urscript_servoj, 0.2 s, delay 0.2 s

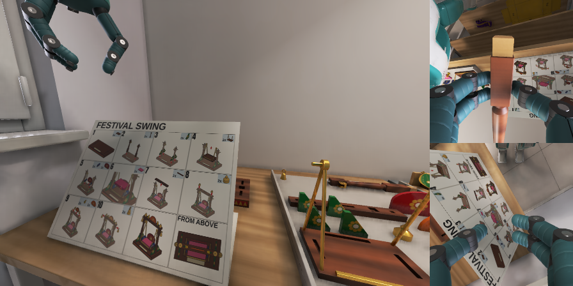R joints 122 45 -85 66 -59 105 138, 496 -106 366, -15 -1 -99, -3 100 0, 30, tips 0 -26 144, 12 21 145, -12 21 145. L joints 97 98 -73 135 -48 53 58, 313 146 288, 1 -63 -78, 99 12 -9, 18, tips 0 18 144, 12 -18 146, -12 -17 146. Torso joints 475. Base. Head -46 11. Camera 172 -67 283, 68 -70 -20, -72 -70 0
servoj([2.1209, 0.7808, -1.4757, 1.1590, -1.0340, 1.8381, 2.4079]) # right
rq_move(195) # right
set_thumb([0.000, -0.026, 0.144]) # right
set_index([0.012, 0.021, 0.145]) # right
set_middle([-0.012, 0.021, 0.145]) # right
servoj([1.6868, 1.7174, -1.2787, 2.3566, -0.8293, 0.9310, 1.0107]) # left
rq_move(219) # left
set_thumb([0.000, 0.018, 0.144]) # left
set_index([0.012, -0.018, 0.146]) # left
set_middle([-0.012, -0.017, 0.146]) # left
set_torso([0.475])
set_base([0.000, 0.000, 0.0000])
set_head([-0.8008, 0.2002])

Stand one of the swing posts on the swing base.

servoj([2.1328, 0.6802, -1.4643, 1.1060, -0.9978, 1.8411, 2.4619]) # right
rq_move(178) # right
set_thumb([0.000, -0.028, 0.145]) # right
set_index([0.012, 0.027, 0.146]) # right
set_middle([-0.012, 0.027, 0.146]) # right
servoj([1.4332, 1.4651, -1.3355, 2.2241, -0.7071, 0.5340, 0.6170]) # left
rq_move(249) # left
set_thumb([0.000, -0.005, 0.134]) # left
set_index([0.012, 0.002, 0.138]) # left
set_middle([-0.012, 0.002, 0.138]) # left
set_torso([0.474])
set_base([0.000, 0.000, -0.0002])
